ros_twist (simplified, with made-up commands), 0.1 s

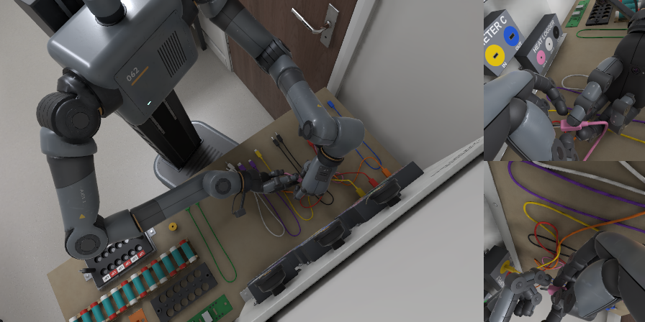R 534 4 98, 69 69 20, 10 18 -98, 2, tips 16 36 123, 24 55 125, 6 55 124, -13 42 57. L 554 9 92, -28 3 -96, -36 92 13, 13, tips 18 -26 108, 26 -66 109, 6 -43 72, -13 -40 64. Base. Camera 587 -229 911, -25 23 -94, 82 56 -8

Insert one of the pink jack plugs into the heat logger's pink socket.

right_twist: {linear: {x: 0.000, y: 0.000, z: 0.000}, angular: {x: 0.00, y: 0.00, z: 0.00}}
right_gripper: {position: 0.000}
right_thumb: {thumb_x: 0.000, thumb_y: 0.000, thumb_z: 0.000}
right_index: {index_x: 0.000, index_y: 0.000, index_z: 0.000}
right_middle: {middle_x: 0.000, middle_y: 0.000, middle_z: 0.000}
right_ring: {ring_x: 0.000, ring_y: 0.000, ring_z: 0.000}
left_twist: {linear: {x: 0.010, y: -0.001, z: 0.010}, angular: {x: 0.00, y: 0.00, z: 0.00}}
left_gripper: {position: 0.012}
left_thumb: {thumb_x: 0.000, thumb_y: 0.000, thumb_z: 0.000}
left_index: {index_x: 0.000, index_y: 0.000, index_z: 0.000}
left_middle: {middle_x: 0.000, middle_y: -0.009, middle_z: 0.009}
left_ring: {ring_x: 0.002, ring_y: -0.002, ring_z: 0.011}
cmd_vel: {linear: {x: 0.000, y: 0.000}, angular: {z: 0.00}}
